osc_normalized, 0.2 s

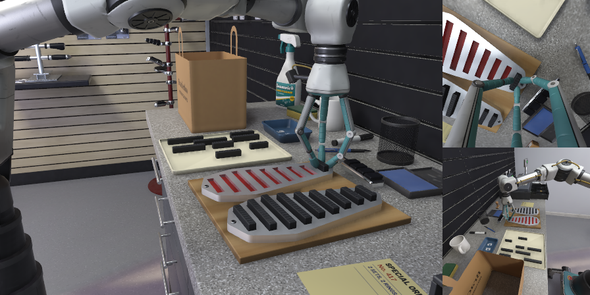R 739 -154 39, 0 0 -100, 98 18 0, 14, tips 0 -12 200, 12 8 200, -11 9 200. Base. Camera 432 -833 323, 13 94 -33, 99 -14 -1

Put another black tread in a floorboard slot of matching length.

[0.000, 0.000, 0.000, 0.000, 0.000, 0.000, 1.00, 0.000, 0.000, 0.000, 0.000, 0.000, 0.000, 0.000, 0.000, 0.000, 0.000, 0.000, 0.000]
